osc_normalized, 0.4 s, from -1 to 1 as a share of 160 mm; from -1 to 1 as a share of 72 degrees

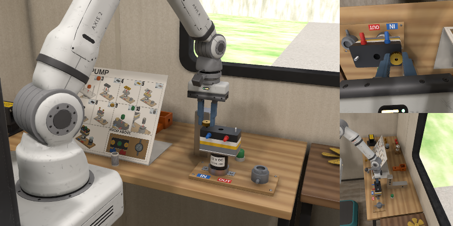R 506 -183 169, 0 1 -100, -8 100 1, 24. Base. Camera -508 -542 566, 85 40 -33, 43 -90 1

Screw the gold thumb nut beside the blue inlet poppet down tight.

[-0.002, -0.002, -0.001, -0.004, -0.001, -0.662, 0.73, 0.000, 0.000, 0.000]
